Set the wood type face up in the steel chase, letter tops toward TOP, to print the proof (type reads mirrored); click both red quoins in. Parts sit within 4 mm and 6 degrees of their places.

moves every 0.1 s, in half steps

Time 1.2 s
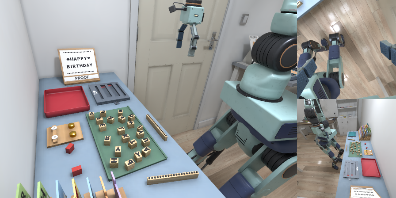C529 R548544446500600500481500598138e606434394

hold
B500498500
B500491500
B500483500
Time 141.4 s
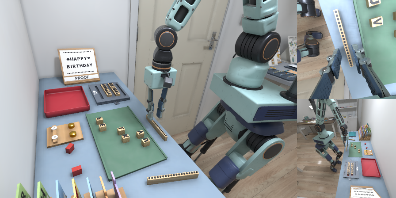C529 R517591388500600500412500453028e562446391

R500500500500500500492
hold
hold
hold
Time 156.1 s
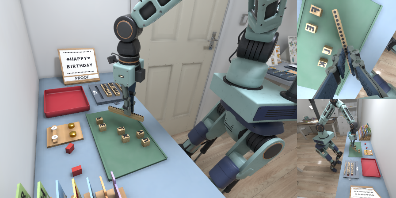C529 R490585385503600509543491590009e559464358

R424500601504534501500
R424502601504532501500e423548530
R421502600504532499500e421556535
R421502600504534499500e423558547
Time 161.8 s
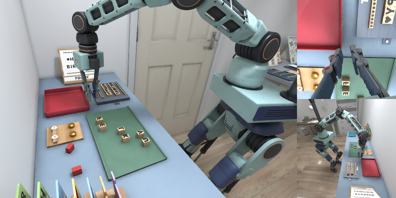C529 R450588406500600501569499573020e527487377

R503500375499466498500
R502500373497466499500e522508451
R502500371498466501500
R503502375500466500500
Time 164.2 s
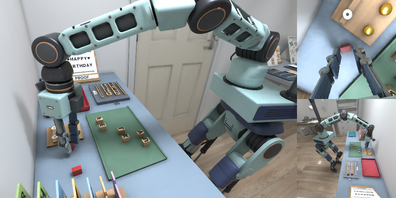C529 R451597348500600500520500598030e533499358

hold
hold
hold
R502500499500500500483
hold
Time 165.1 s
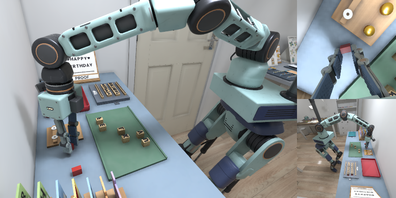C529 R451597348500600500520500598023e533499358

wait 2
R500498500
R500492500
R500476500
R501456502
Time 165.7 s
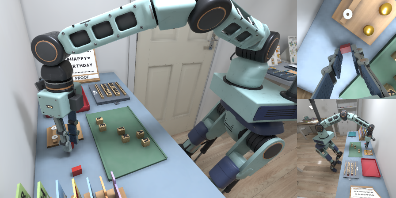C529 R451596348500600500520500598023e533497358

R499448511500494500500
R498452526500484500500
R496468552498472501500
R495484582498456501500
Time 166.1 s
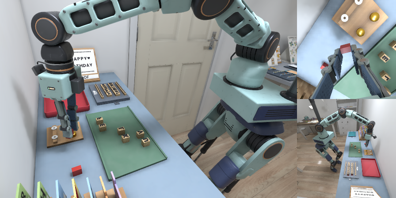C529 R450585354500600499508501600023e534490361

R497494604497444499500
R493498614497438499500e483474556
R493500618497436499500e480482559
R493500620498434501500e479482564
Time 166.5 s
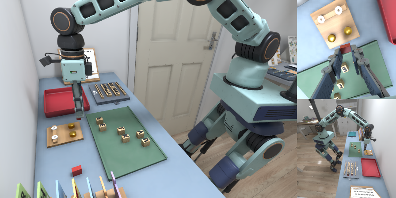C529 R450585379501600498463503593023e530484374

R493498620498434501500
R495500618499434498500
R495500620499434498500
R495500618498436501500
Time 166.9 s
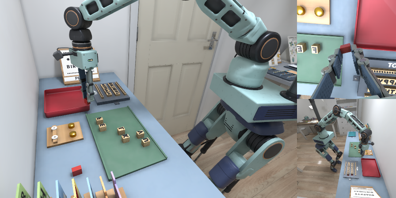C529 R449585405504600497423505564023e525482390

R493500620498434501500
R493500620499434498500e481518571
R493500620499434498500e483524571
R494500622500434500500e485526575
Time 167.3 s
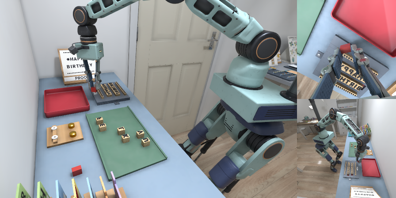C529 R448585432507600499402507518023e521485407

R493500620500436500500e488530573
R495502618502436499500
R494510609502440499500
R494518590500450500500
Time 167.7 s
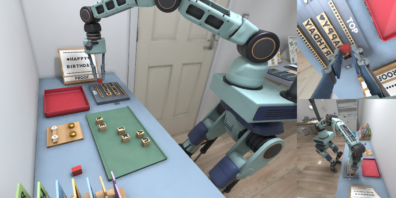C529 R447585457508600502405508471023e519493423

R497522568500462500500
R497518537503478501500
R499510515503492501500
hold
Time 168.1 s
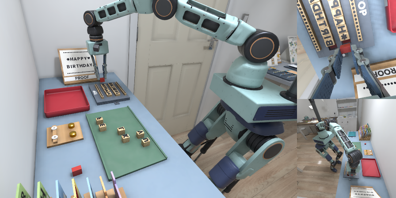C529 R447589467508600504412509454023e519499429

R501500502500500500500
hold
hold
R501504496
R504510492500498500500
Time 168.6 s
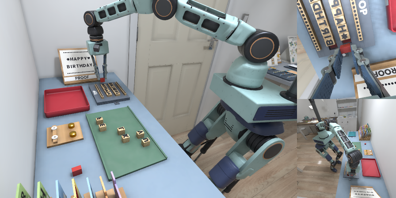C529 R447589467508600504412509454023e519498429

R504514492
R501514496
R503512495
R503510495
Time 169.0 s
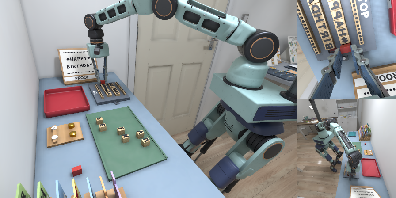C529 R447592466508600504412509453023e519498428

R501508496
R499508498
R497506499
R497502499
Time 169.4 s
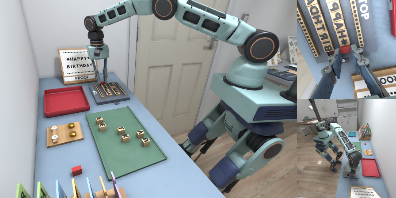C529 R447594465508600504412509453023e518499428

R500504500499500504500
R501504502496500508500
R503504503495500510500
R503506503495500510500
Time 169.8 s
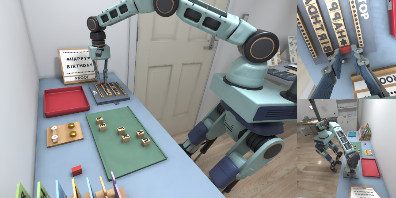C529 R447595466504600503412505453023e520495428

R503504501
R501504502
hold
hold
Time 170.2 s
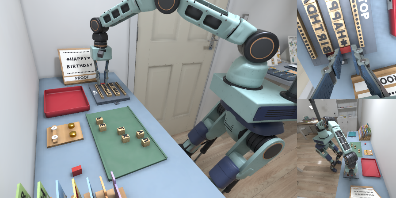C529 R448596466500600501412501453023e520494429

hold
R500502500
R500506500
R500510500
R500514500
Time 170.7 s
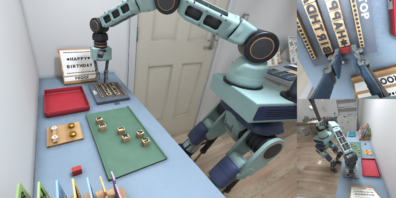C529 R448596466500600501412501453023e520494429

R500518500
R500522500
hold
hold
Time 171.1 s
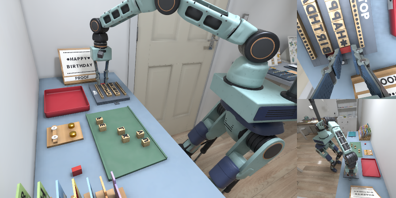C529 R448596466500600501412501453023e520494429

R500514500
R500508500
R500504500
R500498500
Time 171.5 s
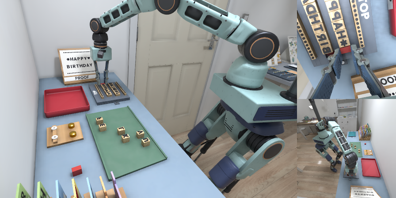C529 R448596466500600501412501453023e520494429

hold
R500496500
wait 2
R501496502498500501510
R501496502498500501507
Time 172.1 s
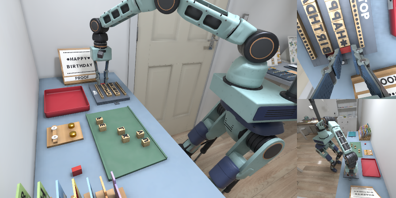C529 R448596466500600501412501453023e521494429

hold
hold
R501498497
R501492497
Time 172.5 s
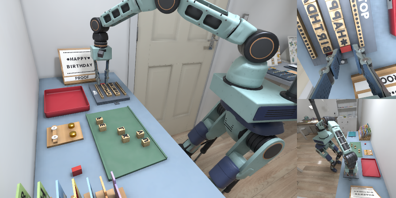C529 R448596466500600501412500453030e521493429

R500480494
R502466487e504478482
R505462463
R507474432
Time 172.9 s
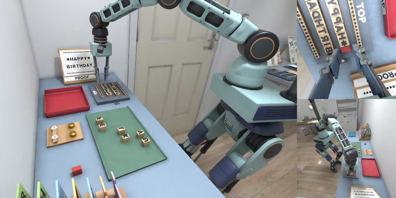C529 R448589462500600500412500453030e522488426

R508486405
R512496384
R515498373
R515500373499498498500e514474428
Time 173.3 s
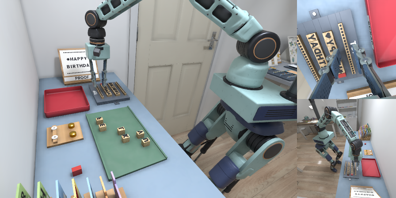C529 R450588438499600501412500453030e525479412

R513500374e514480428
R512500372
R514498375
R514500371
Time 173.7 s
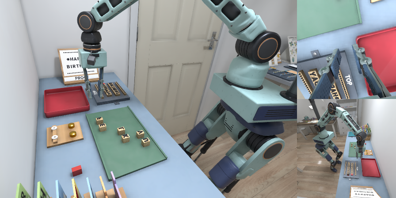C529 R453588414500600500412500452030e528475397

R514500371499498498500
R515500373e517502436
R514500371e518506433
R513500374
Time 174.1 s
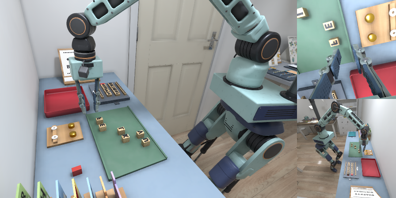C529 R456587382500600500413500451030e532475383

R513500374
R514500375
R515502373498498501500
R515504375e513530443
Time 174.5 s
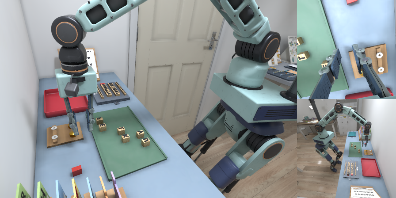C529 R458587357500600500413500451030e535479371

R513512386
R511524399
R506526430
R504520461
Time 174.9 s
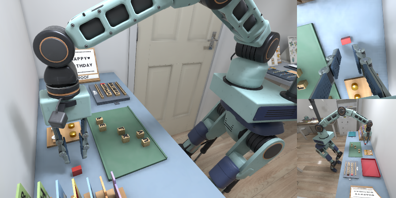C529 R461592332500600500413500450030e536488361

R501512485
hold
hold
hold
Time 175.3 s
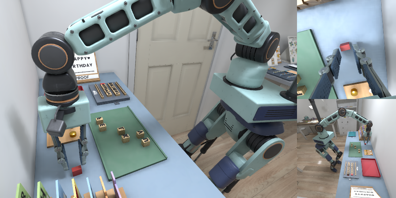C529 R461593330500600500413500450030e536489360

R501504504500498500500
R502508506
R502514506
R501518502
